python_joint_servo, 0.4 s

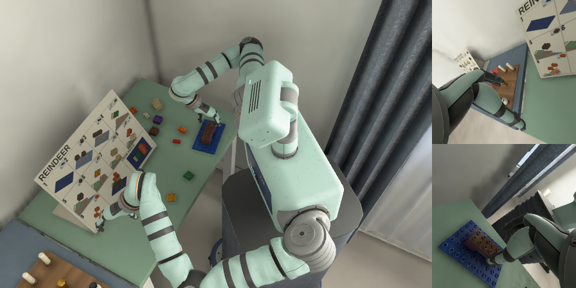R joints -40 68 24 125 142 -129 -85, 124 -437 91, -2 -1 -100, -81 58 1, 49, tips 13 3 105, 16 78 106, 3 51 94. L joints 75 14 -48 95 77 -133 118, 517 -55 230, 0 0 -100, -100 0 0, 81, tips 13 10 103, 18 -89 104, 3 -89 105. Torso joints 221. Base. Camera 394 503 1303, -18 -56 -81, -95 30 0
right.servo_j([-0.703, 1.191, 0.416, 2.178, 2.472, -2.246, -1.480])
right.gripper.move(0.049)
right.move_thumb(0.013, 0.003, 0.105)
right.move_index(0.016, 0.078, 0.106)
right.move_middle(0.003, 0.051, 0.094)
left.servo_j([1.312, 0.251, -0.840, 1.654, 1.338, -2.313, 2.057])
left.gripper.move(0.081)
left.move_thumb(0.013, 0.010, 0.103)
left.move_index(0.018, -0.089, 0.104)
left.move_middle(0.003, -0.089, 0.105)
torso.move(0.221)
base.move(0.000, 0.000, 0.000)

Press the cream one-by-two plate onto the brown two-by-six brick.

right.gripper.move(0.061)
right.move_thumb(0.013, -0.009, 0.103)
right.move_index(0.013, 0.089, 0.103)
right.move_middle(0.005, 0.037, 0.063)
